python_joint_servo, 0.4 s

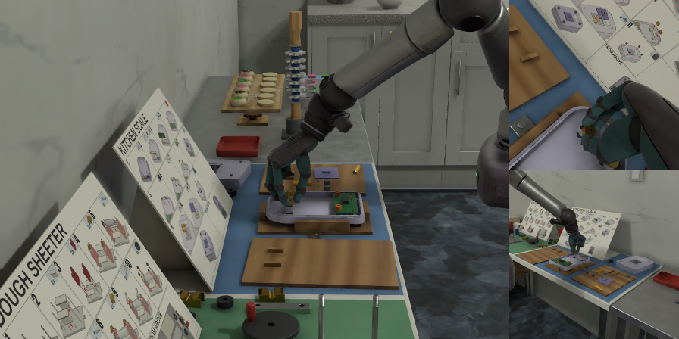R joints -65 52 -62 112 -76 -47 88, 514 199 57, -2 0 -100, 82 57 -2, 9, tips 15 32 124, 24 56 126, 6 57 125, -11 43 56, -22 41 51. Torso joints 638. Base. Camera 60 1636 641, 33 -89 -33, -94 -34 -2
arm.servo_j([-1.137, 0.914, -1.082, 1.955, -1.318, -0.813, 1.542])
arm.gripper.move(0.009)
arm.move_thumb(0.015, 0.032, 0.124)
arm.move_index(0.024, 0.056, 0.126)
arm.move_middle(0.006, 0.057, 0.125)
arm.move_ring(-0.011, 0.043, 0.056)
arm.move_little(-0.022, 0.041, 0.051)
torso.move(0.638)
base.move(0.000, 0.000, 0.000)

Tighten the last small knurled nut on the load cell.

arm.servo_j([-1.254, 0.887, -1.079, 1.996, -1.348, -0.516, 1.921])
arm.gripper.move(0.000)
arm.move_thumb(0.019, 0.040, 0.122)
arm.move_index(0.023, 0.050, 0.124)
arm.move_middle(0.006, 0.054, 0.124)
arm.move_little(-0.021, 0.041, 0.052)
